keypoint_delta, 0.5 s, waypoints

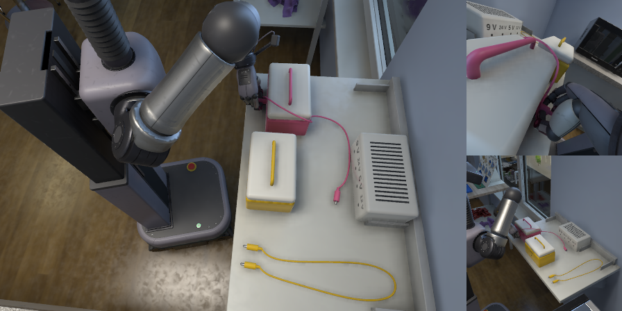R 50 722 494, 38 92 -6, -16 0 -99, 1, tips 13 29 89, 15 49 91, 5 37 52, -8 36 47. Base. Camera 746, -4 91 42, 100 4 0

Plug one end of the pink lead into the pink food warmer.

R499500500503500514499500486t502489503i500511501m500498509r500498507
